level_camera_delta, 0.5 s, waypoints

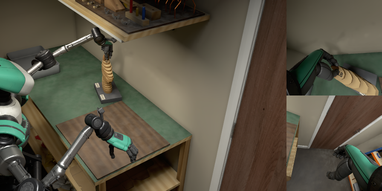R -54 970 995, 1 100 1, 100 -1 5, 61, tips 15 9 124, 21 85 126, 4 85 125, -12 86 122, -28 88 109. L -191 976 1884, 1 100 0, -35 1 -94, 8, tips 15 -33 124, 24 -54 125, 6 -59 125, -10 -43 56, -22 -42 51. Base. Camera 1248, 2 56 83, 100 -3 0

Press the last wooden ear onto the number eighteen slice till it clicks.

R501501500500499501501t500499500i500500500m500500500r500500500l500500500 L500500500500501500492t499488496i499503499m499509496r500500500l501501500 B500500500
